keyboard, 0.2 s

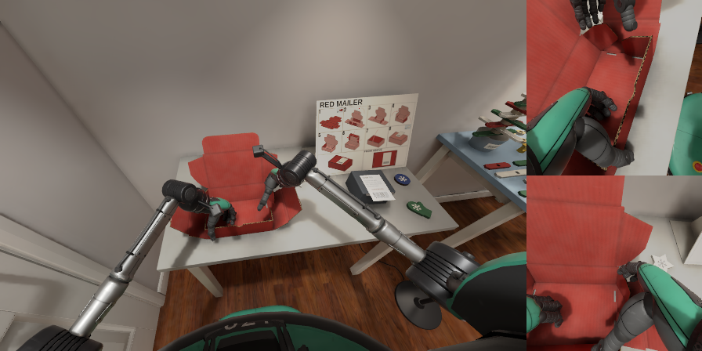R 5 507 365, -45 87 -19, 19 31 93, 96, tips 15 -21 118, 21 115 119, 5 117 119, -13 116 116, -28 111 97. L -129 579 283, 0 94 -34, -55 -28 -78, 68, tips 18 -2 124, 21 -86 125, 4 -83 124, -12 -83 120, -27 -85 109. Base. Head -8 46. Camera 606, 0 75 66, 100 -1 0

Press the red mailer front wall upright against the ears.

R> a4 f2 s10 i1 e2 L> x1 thumb 1 2 0 middle 0 -1 0
